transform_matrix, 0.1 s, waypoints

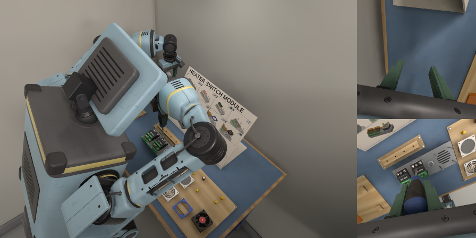R 383 8 215, 1 0 -100, -12 -99 -1, 29. L 600 317 126, 1 0 -100, -100 0 -1, 51. Base. Camera 79 -553 973, 36 53 -76, 85 -53 4
right matrix: 0.993 -0.117 0.006 0.383 -0.117 -0.993 0.005 0.008 0.005 -0.005 -1.000 0.215; gripper: 0.029
left matrix: -0.005 -1.000 0.006 0.600 -1.000 0.005 -0.004 0.317 0.004 -0.006 -1.000 0.126; gripper: 0.051
base: 0.000 0.000 0.000

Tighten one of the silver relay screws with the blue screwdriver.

right matrix: 0.985 0.175 0.002 0.383 0.175 -0.985 0.007 0.008 0.003 -0.006 -1.000 0.215; gripper: 0.000
left matrix: -0.004 -1.000 0.009 0.600 -1.000 0.004 -0.008 0.317 0.008 -0.009 -1.000 0.126
base: 0.000 0.001 0.000
